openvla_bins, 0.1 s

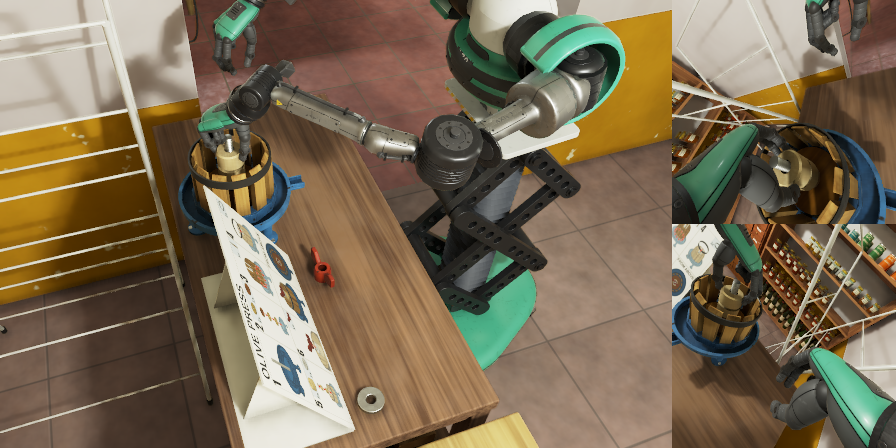R -215 -353 1373, -2 68 74, -77 46 -44, 26, tips 15 26 124, 24 67 125, 6 67 125, -10 40 66, -21 39 60. L -211 -148 1226, -1 67 74, 86 39 -33, 48, tips 15 -16 124, 24 -79 125, 6 -79 125, -10 -43 55, -22 -41 50. Base. Camera 1018, 2 -67 -74

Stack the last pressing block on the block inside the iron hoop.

128 128 128 128 128 128 68 128 128 128 128 128 128 128 128 128 128 128 128 128 128 128 128 128 128 128 128 128 129 129 129 128 128 126 128 128 126 128 128 128 128 128 128 128 128 128 128
